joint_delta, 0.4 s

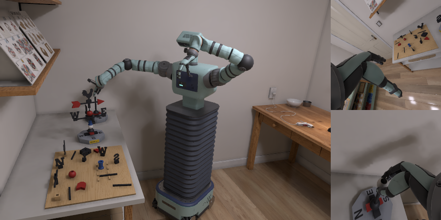R joints 65 83 -76 79 109 -130 -141, 424 -626 213, 21 -45 -87, -88 -48 4, 25, tips 13 19 104, 18 56 105, 4 56 105. L joints 117 81 -68 116 130 -109 98, 421 199 502, 0 0 -100, -100 0 0, 81, tips 13 10 103, 18 -89 104, 3 -90 105. Torso joints 298. Base. Camera 1588 1003 807, -74 -58 -34, -63 77 4

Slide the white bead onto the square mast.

R461475504479457558482485t501514496i499491498m500495499 B500500500
